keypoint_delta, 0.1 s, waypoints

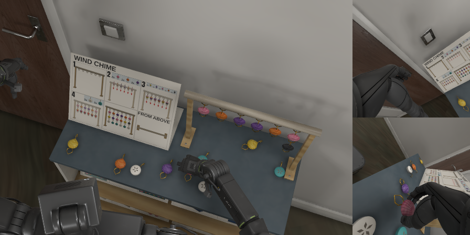R 53 1627 597, 10 95 31, -95 0 30, 34, tips 13 16 104, 20 63 105, 5 63 105, -8 34 48, -18 34 43. L -467 1218 726, 0 100 0, -15 0 -99, 81, tips 13 10 103, 18 -89 104, 3 -90 105, -11 -90 102, -24 -88 86. Base. Camera 2455, 0 90 44, 100 0 0

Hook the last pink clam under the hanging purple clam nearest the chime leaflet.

R525484490504471560532471551t501515497i499492499m500492498r499501499l500500500 L500500500 B500500500
